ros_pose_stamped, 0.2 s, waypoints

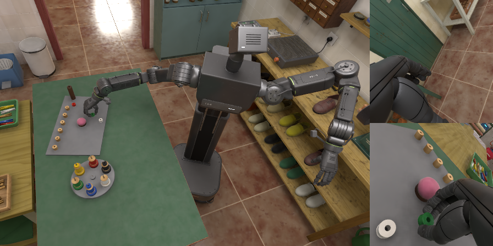R 147 -687 45, 0 0 -100, 62 -79 0, 16, tips 13 25 105, 20 54 105, 5 54 106, -8 34 53, -18 33 47. L 392 410 333, 0 0 -100, -100 0 0, 81, tips 13 10 103, 18 -89 104, 3 -90 105, -11 -90 102, -24 -88 86. Base. Camera 920 -145 1156, -61 -1 -79, -18 98 12
right_pose: {position: {x: 0.1474, y: -0.6870, z: 0.0452}, orientation: {x: 0.945, y: 0.327, z: 0.001, w: 0.001}}
right_gripper: {position: 0.0163}
right_thumb: {thumb_x: 0.0128, thumb_y: 0.0247, thumb_z: 0.1046}
right_index: {index_x: 0.0200, index_y: 0.0537, index_z: 0.1051}
right_middle: {middle_x: 0.0052, middle_y: 0.0536, middle_z: 0.1057}
right_ring: {ring_x: -0.0084, ring_y: 0.0335, ring_z: 0.0527}
right_little: {little_x: -0.0178, little_y: 0.0331, little_z: 0.0473}
left_pose: {position: {x: 0.3922, y: 0.4099, z: 0.3335}, orientation: {x: 0.707, y: -0.707, z: 0.000, w: 0.001}}
left_gripper: {position: 0.0806}
left_thumb: {thumb_x: 0.0126, thumb_y: 0.0104, thumb_z: 0.1033}
left_index: {index_x: 0.0177, index_y: -0.0891, index_z: 0.1043}
left_middle: {middle_x: 0.0033, middle_y: -0.0895, middle_z: 0.1052}
left_ring: {ring_x: -0.0106, ring_y: -0.0901, ring_z: 0.1021}
left_little: {little_x: -0.0237, little_y: -0.0879, little_z: 0.0857}
base: {forward: 0.0000, left: 0.0000, turn_left: 0.000}

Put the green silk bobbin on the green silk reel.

right_pose: {position: {x: 0.1769, y: -0.6817, z: 0.0952}, orientation: {x: 0.930, y: 0.368, z: 0.001, w: 0.000}}
right_gripper: {position: 0.0025}
right_thumb: {thumb_x: 0.0133, thumb_y: 0.0306, thumb_z: 0.1027}
right_index: {index_x: 0.0193, index_y: 0.0524, index_z: 0.1054}
right_middle: {middle_x: 0.0052, middle_y: 0.0507, middle_z: 0.1048}
right_ring: {ring_x: -0.0084, ring_y: 0.0336, ring_z: 0.0521}
right_little: {little_x: -0.0181, little_y: 0.0338, little_z: 0.0462}
left_pose: {position: {x: 0.3923, y: 0.4100, z: 0.3335}, orientation: {x: 0.707, y: -0.707, z: 0.000, w: 0.001}}
base: {forward: -0.0001, left: 0.0002, turn_left: 0.000}
